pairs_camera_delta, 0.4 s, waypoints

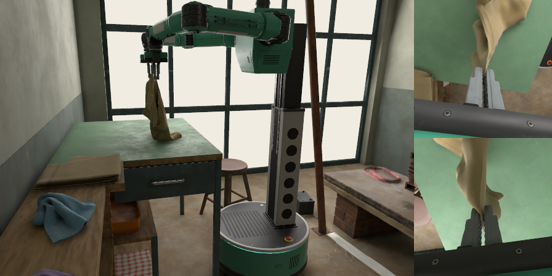R -328 -362 1772, -1 97 25, -96 6 -28, 6. L -253 -304 1520, -1 97 25, 96 -6 26, 4. Base. Camera 1225, 1 -97 -25

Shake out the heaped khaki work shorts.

R: position x=+0 y=-1 z=-1 rotation rx=-0.1 ry=+0.0 rz=+0.0 grip=+1 | L: position x=+0 y=-1 z=+0 rotation rx=-0.1 ry=+0.0 rz=+0.0 grip=+2 | base forward=+0 left=+0 turn_left=+0.0
